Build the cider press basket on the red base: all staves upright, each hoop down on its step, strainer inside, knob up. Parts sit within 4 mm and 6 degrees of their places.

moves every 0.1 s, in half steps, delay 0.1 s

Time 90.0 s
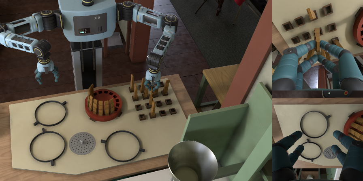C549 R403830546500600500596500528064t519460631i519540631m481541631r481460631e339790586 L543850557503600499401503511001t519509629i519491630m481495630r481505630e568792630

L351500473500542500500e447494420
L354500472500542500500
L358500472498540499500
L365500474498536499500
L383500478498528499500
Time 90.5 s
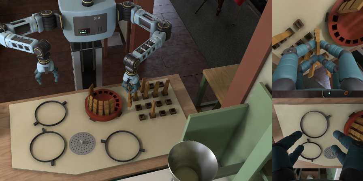C549 R402830546500600500596500528064t519460631i519540631m481541631r481460631e339790586 L513850550504600499408504539001t519509629i519491630m481495630r481505630e558792614

L405502484499520502500
L436508490
L461514495
L482512499
hold
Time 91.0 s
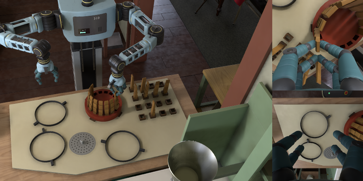C549 R402830546500600500596500528064t519460631i519541631m481541631r481460631e339790586 L496852547504600498413504549001t519509629i519491630m481495630r481505630e547792605

hold
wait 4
L502500504
L504500505
hold
hold
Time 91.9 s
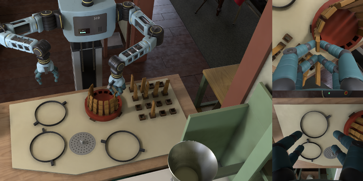C549 R402830546500600500596500528064t519460631i519541631m481541631r481460631e339790586 L496852547504600498413504549001t519509629i519491630m481495630r481505630e546793604

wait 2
L502502501
L502504501502500501500
L502508501i500541466
L501512503
L501514503
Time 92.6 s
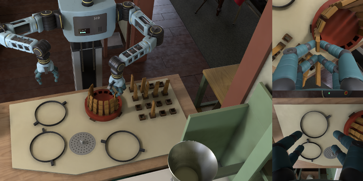C549 R402830546500600500596500528064t519460631i519540631m481541631r481460631e339790586 L496853547503600499413504549001t519509629i519491630m481495630r481505630e546793604

L501514503
L501512503
L501514503
L502514504
L502514504
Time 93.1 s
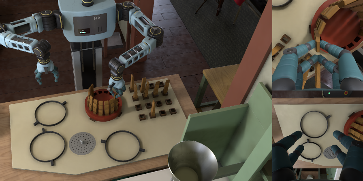C549 R402830546500600500596500528064t519460631i519540631m481541631r481460631e339790586 L496856547503600499413503549001t519509629i519491630m481495630r481505630e546795604

L501514503t500482490i500530480m500527481r500473481
L501514503t500496498i500508497m500507497r500493497
L501514503t500502500i500498500m500498500r500502500
Lt500503500i500496500m500497500r500504500
Lt500503500m500497500
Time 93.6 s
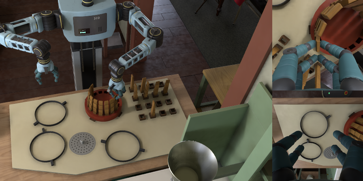C549 R402830546500600500596500528064t519460631i519540631m481541631r481460631e339790586 L496859547503600499413503549004t519511630i519490631m481494630r481506630e546796604

hold
Lt500501500i500499500m500495500r500504500
Li500498500m500495500r500505500
Lt500501501m500495501r500505501
L501486503t500505501i500494501m500492501r500508501
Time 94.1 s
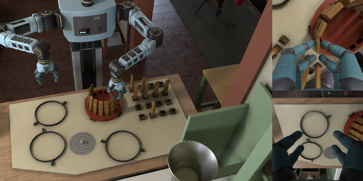C549 R402830546500600500596500528064t519460631i519541631m481540631r481460631e339790586 L496860547503600499413503549010t519513630i519487631m481489630r481511630e546796604

L502464504t500505501
L518444501499492502500
L547440500501476503500t500502500i500498500
L581450497501462503500
L605470495501454503500
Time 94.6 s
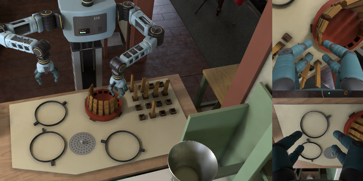C549 R402830546500600500596500528064t519460631i519540631m481541631r481460631e339790586 L498853547503600499411503545021t519518631i519481631m481481631r481519631e548794605

L620488494502450501500
L625496493502450501500
L625498493500450500500
L625498493499450502500
L624502494499450502500e524498526
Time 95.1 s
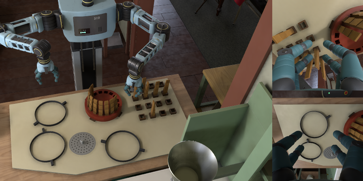C549 R402830546500600500596500528064t519460631i519540631m481541631r481460631e339790586 L521849545501600500401501512022t519519631i519481631m481481631r481519631e556793613

L622508493499450502500
L608518494500454500500
L586530495498462499500
L555530498498472499500
L528522500
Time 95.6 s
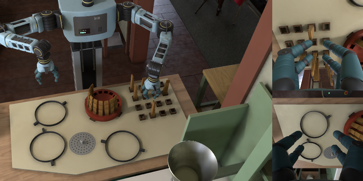C549 R403830546500600500596500528064t519460631i519540631m481541631r481460631e339790586 L545852543499600500402500479022t519519631i519481631m481481631r481519631e561794618

hold
hold
hold
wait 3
L496498502
hold
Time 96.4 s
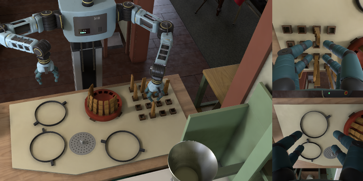C549 R402830546500600500596500528064t519460631i519541631m481541631r481460631e339790586 L548855542500600500404500472022t519519631i519481631m481481631r481519631e561795619

hold
hold
hold
L501512503t500496500i500505500m500506500r500495500
L500526504
L498536503t500496500i500505500r500495500
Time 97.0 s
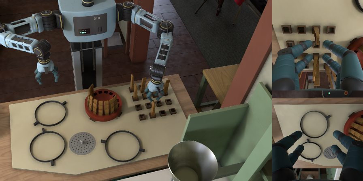C549 R402830546500600500596500528064t519460631i519540631m481541631r481460631e339790586 L548855542500600500404500472020t519518631i519482631m481482631r481518631e561795618

L498538503t500496500i500505500m500506500r500495500
L500532504t500496500i500505500m500506500r500495500
L501522503t500496500i500505500m500506500r500495500
L501512503t500496500i500505500m500506500r500495500
Lt500501500i500501500m500505500r500495500
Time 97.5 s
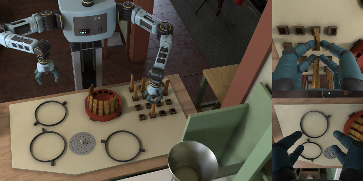C549 R402830546500600500596500528064t519460631i519540631m481541631r481460631e339790586 L548862543500600500404500472007t519512631i519489631m481491631r481511631e561798618

Lt500501500r500495500
Lt500494497i500511495m500509495r500492496
Lt500481491i500527485m500526484r500475485
L499498502t500472483i500539470m500538468r500463470
L499482502t500470481i500541466m500539465r500461466
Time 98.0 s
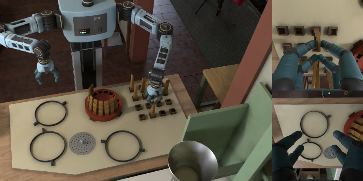C549 R402830546500600500596500528064t519460631i519541631m481541631r481460631e339790586 L548863543500600500404500472003t519511630i519491631m481495631r481506631e561798618

L498464503t500472482
L487438506500506500500
L470426512501512498500
L435434520501520498500r500462467
L403458526501526498500
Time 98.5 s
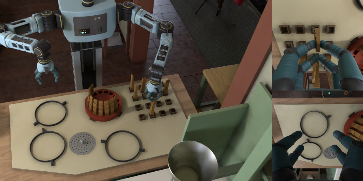C549 R403830546500600500596500528064t519460631i519540631m481541631r481460631e339790586 L546855543500600500403500475001t519509630i519492631m481496630r481505630e561795619

L379482531501528498500
L371494533502530497500
L369500534502530497500e477492472
L370500532501530498500e471494467
L374502533501530498500e467494465
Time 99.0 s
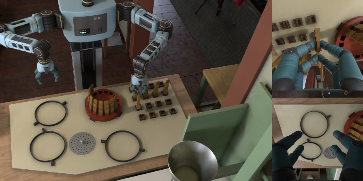C549 R402830546500600500596500528064t519460631i519540631m481541631r481460631e339790586 L524850549503600500400503494001t519509630i519492631m481496630r481505630e559793616

L382502530500526500500e462496462
L401500525500520500500
L421502520500512500500
L447508515
L468514511
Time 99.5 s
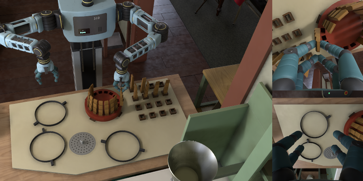C549 R402830546500600500596500528064t519460631i519541631m481541631r481460631e339790586 L501850554504600499401504511001t519509630i519492631m481496630r481505630e552791609

L484512507
hold
hold
hold
hold
hold
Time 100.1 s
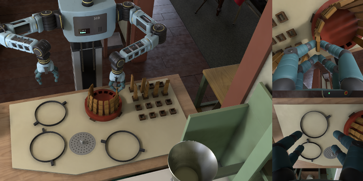C549 R402830546500600500596500528064t519460631i519540631m481540631r481460631e339790586 L496852555504600500401504511001t519509630i519492631m481496630r481505630e550792607

L503500502
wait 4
L502502504
L502506504499502502500
L503510502
L503512502
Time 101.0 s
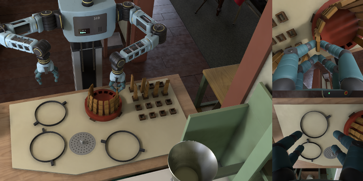C549 R402830546500600500596500528064t519460631i519540631m481540631r481460631e339790586 L497853555504600499401504512001t519509630i519492631m481496630r481505630e551792608

L502514504
L502514504
L501516503t500473483i500541465
L501514503
L501514503
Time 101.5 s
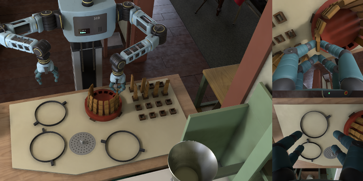C549 R402830546500600500596500528064t519460631i519540631m481541631r481460631e339790586 L497856555503600499401503512001t519509630i519492631m481496630r481505630e551794608

L501514503t500474484i500540467m500537468r500463469
L501514503t500487494i500522488m500520488r500480488
L501514503t500501500i500499500m500499500r500501500
L501512503t500502500i500498500m500498500r500502500
Lt500504500i500496500m500496500r500504500
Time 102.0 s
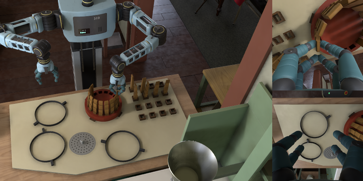C549 R402830546500600500596500528064t519460631i519541631m481541631r481460631e339790586 L497859555503600499401503512003t519510630i519491631m481495630r481506630e551795608

hold
hold
Li500498500m500494500r500504500
Lt500500501i500498500r500504501
L501496503t500504501i500494500m500490501r500508501
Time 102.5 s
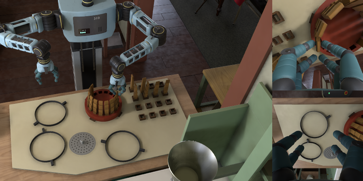C549 R402830546500600500596500528064t519460631i519540631m481540631r481460631e339790586 L497860555503600499401503512011t519514630i519487631m481491631r481510630e551796608

L501478503t500505501
L504458505500498500500
L523442520500488500500m500497500r500503500
L546440536501476503500
L573456557501466503500
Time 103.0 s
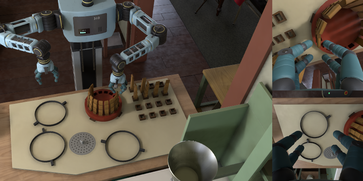C549 R402830546500600500596500528064t519460631i519540631m481541631r481460631e339790586 L498855555503600499401503511021t519519631i519481631m481482631r481518631e552794608

L591476570500460504500
L600496578501458503500
L599512577501460503500
L581526564502466504500
L557534545502472501500
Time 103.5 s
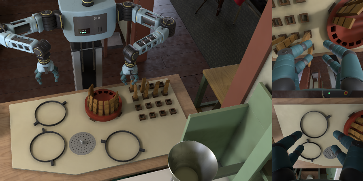C549 R402830546500600500596500528064t519460631i519540631m481540631r481460631e339790586 L515850568501600499401501485022t519519631i519481631m481481631r481519631e566792625

L530528527502482501500
hold
hold
hold
hold
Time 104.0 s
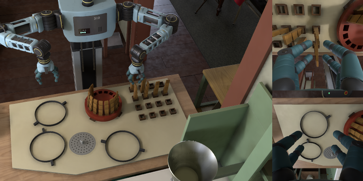C549 R402830546500600500596500528064t519460631i519541631m481541631r481460631e339790586 L522855574500600500404500472022t519519631i519481631m481481631r481519631e570795634

L501512503500494500500t500495500i500505500m500505500r500494500
L498526503500488500500
L498536503500486500500t500495500i500505500m500505500
L498538503500486500500t500495500i500505500m500505500r500494500
L499532502t500495500i500505500m500505500r500494500
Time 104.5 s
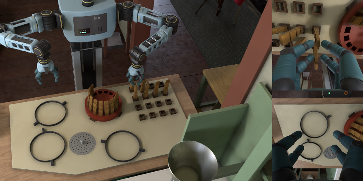C549 R402830546500600500596500528064t519460631i519540631m481541631r481460631e339790586 L522859574500600500406500467012t519514631i519486631m481485631r481514631e570796633

L499522502t500495500i500505500m500505500r500494500
L499512502t500495500i500505500m500505500r500494500
Lt500500499i500500499m500505500r500495500
Lm500505500
Lt500492497i500512495m500509496r500491495
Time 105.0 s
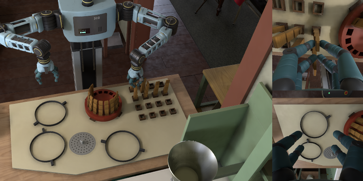C549 R402830546500600500596500528064t519460631i519540631m481540631r481460631e339790586 L522862574500600500407500464006t519510631i519488632m481492631r481506632e570797633

Lt500480491i500529485m500525484r500474483
L501498503t500471483i500541471m500537469r500462468
L501484503t500470480i500543466m500539466r500461465e502488501
L499464502e501480498
L488440497500502500500
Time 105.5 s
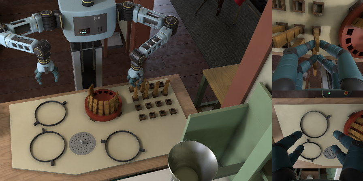C549 R402830546500600500596500528064t519460631i519540631m481540631r481460631e339790586 L522862574500600500407500464001t519508630i519490631m481495630r481504630e570797633

L473426491501506498500
L440438479502510497500
L411460466500512496500
L393482458500512496500
L393494458500510496500
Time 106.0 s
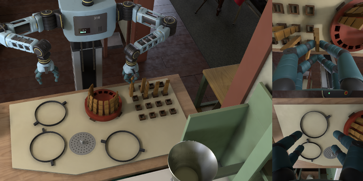C549 R403830547500600500596500528064t519460631i519541631m481541631r481460631e339790586 L512850570502600501405502469001t519508630i519490631m481495630r481504630e566792626

L407500464501508498500
L427502473
L452508483
L470514492
hold
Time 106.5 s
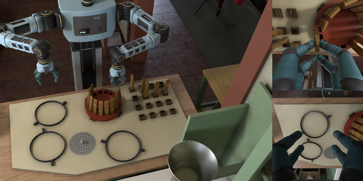C549 R402830546500600500596500528064t519460631i519541631m481541631r481460631e339790586 L495851563504600502404504473001t519508630i519490631m481495630r481504630e554792611

hold
hold
L501500503
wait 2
L501500503
L501500503498500503500
L501504503
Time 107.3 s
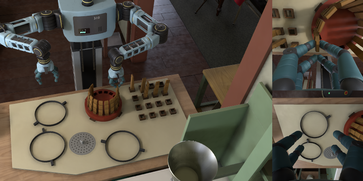C549 R402830546500600500596500528064t519460631i519540631m481541631r481460631e339790586 L494852563503600501404503473001t519508630i519490631m481495630r481504630e553793609

L501508503
L501512503
L501514503
L501514503
L501514503
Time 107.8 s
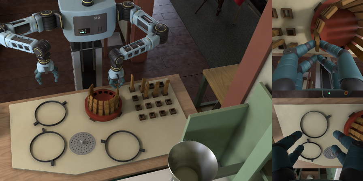C549 R402830546500600500596500528064t519460631i519540631m481541631r481460631e339790586 L494855563502600501404502473001t519508630i519490631m481495630r481504630e553794610

L501514503
L501514503
L501514503
L501514503t500482490i500529482m500526483r500474482
L501514503t500497499i500505498m500505498r500495498
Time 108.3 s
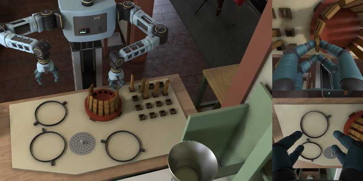C549 R402830546500600500596500528064t519460631i519541631m481541631r481460631e339790586 L494858563502600500404502473001t519508630i519490631m481495630r481504630e553796610

L501514503t500502500i500498500m500498500r500502500e498498496
Lt500504500i500496500m500496500r500504500
Lt500505500i500495500m500494500r500508500
Lt500506500i500495500m500494500r500508500
Lt500503500i500498500m500495500
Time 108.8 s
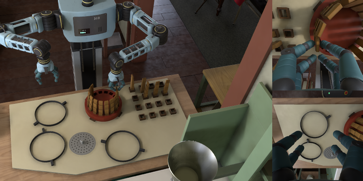C549 R402830546500600500596500528064t519460631i519540631m481541631r481460631e339790586 L494860563502600500404502473011t519513631i519486631m481490631r481510631e553796610

hold
Li500501500m500498500
L501486503t500504500i500497500m500495500r500505500
L501464503
L515446518
L535440546
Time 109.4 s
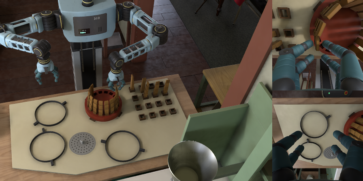C549 R402830546500600500596500528064t519460631i519540631m481540631r481460631e339790586 L494858563502600500404502473019t519518631i519482631m481483631r481517631e553795610

L559452577
L577470599501500503500
L586490611
L588502615
L578516604502498501500
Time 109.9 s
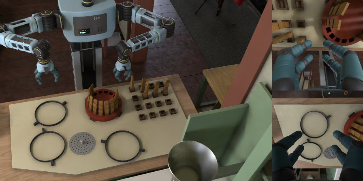C549 R402830546500600500596500528064t519460631i519540631m481540631r481460631e339790586 L505849576501600499404500473022t519519631i519481631m481481631r481519631e565792624

L559530581
L537534555
L519526530
hold
hold
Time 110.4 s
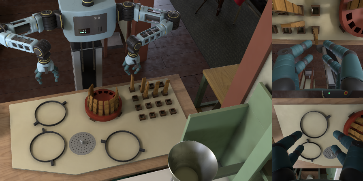C549 R403830547500600500596500528064t519460631i519540631m481540631r481460631e339790586 L517854592500600500404500472022t519519631i519481631m481481631r481519631e573795643

hold
hold
L501512503500498500500t500496500i500506500m500504500r500495500
L498524503500496500500
L498536503500494500500t500496500
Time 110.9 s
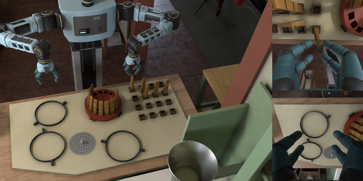C549 R402830546500600500596500528064t519460631i519540631m481541631r481460631e339790586 L517856592500600500404500472018t519518631i519483631m481483631r481517631e573795644

L498538503498494499500t500496500i500506499m500504500r500495500
L501532503t500496500i500506499m500504500r500495500
L501524503t500496500i500505500m500504500
Lt500496500i500504500m500504500r500495500
Lt500501500i500499500m500504500r500495500
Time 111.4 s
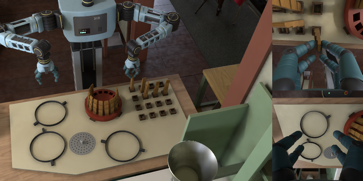C549 R402830546500600500596500528064t519460631i519540631m481540631r481460631e339790586 L517862592500600500405500469006t519512631i519490631m481488631r481511631e573797643

Lm500504500
Lm500504500r500496500
Lm500504500r500497500
L499496502t500499500i500502500m500501500r500499500
L499480502t500488495i500519491m500517491r500482490
L497460501500498500500t500496500i500504500m500504500r500498500e500480496
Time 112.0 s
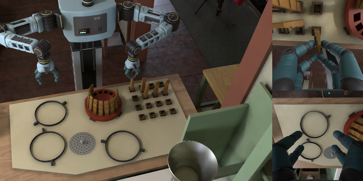C549 R402830546500600500596500528064t519460631i519541631m481540631r481460631e339790586 L517863592500600500405500469008t519513631i519489631m481492631r481506632e573798643

L484436488500488500500t500495498i500508497m500509496r500491496
L465426472501478498500t500484492i500524486m500525485r500475484
L435440448501468498500t500474483i500538470m500538468r500461467
L413464428502464497500t500473482i500540466m500540465r500459464
L398486417502462497500t500473483i500540466m500540465r500460464
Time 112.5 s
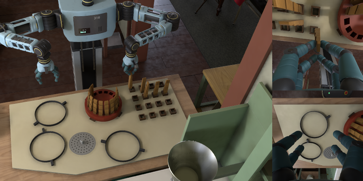C549 R403830547500600500596500528064t519460631i519540631m481541631r481460631e339790586 L512852588501600500409501460002t519510630i519492631m481495631r481504631e571793636

L396496416501464498500
L409500430501470498500t500474484e423496399
L428502446500480500500e436492427
L450510463e454498452
L469516477497496501500
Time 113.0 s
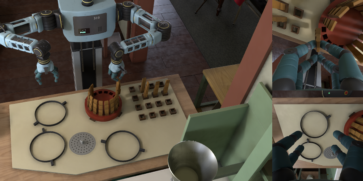C549 R402830546500600500596500528064t519460631i519540631m481541631r481460631e339789586 L493850572503600503420504440001t519509629i519492630m481495630r481504630e556791612

L487514487
hold
hold
hold
hold
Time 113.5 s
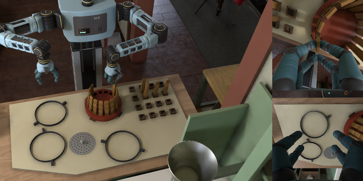C549 R402830546500600500596500528064t519460631i519540631m481541631r481460631e339790586 L489852569503600502421503438001t519509629i519492630m481495630r481504630e552792609

L501498503501500498500
L501500503502500497500
L501502503505500496500
L501508503
L501510503
L502514504
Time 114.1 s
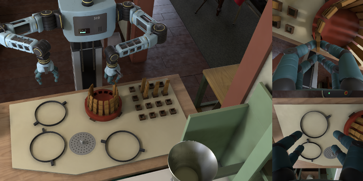C549 R402830546500600500596500528064t519460631i519540631m481540631r481460631e339790586 L489853569505600504422506438001t519509629i519492630m481495630r481504630e551792608

L502514504
L502514504
L501514503
L501514503
L501514503
